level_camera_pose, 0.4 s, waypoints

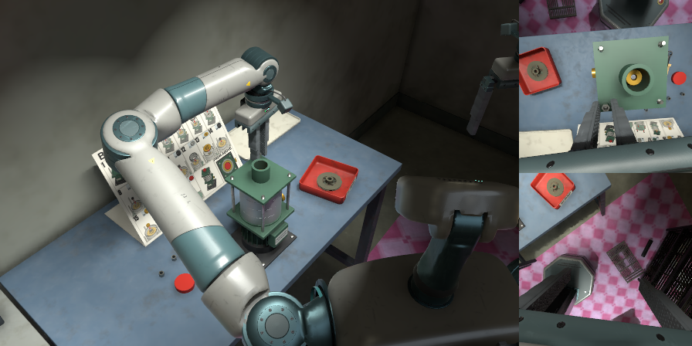R 548 669 854, 0 100 1, 99 0 14, 128. L -2 820 928, 0 100 1, -60 0 -80, 21. Base. Camera 1088, 0 69 72, 100 0 0
R637667464500600501599500514128 L500705482500600501440500420021 B500500500

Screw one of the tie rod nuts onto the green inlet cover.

L500705482500600501543501410021
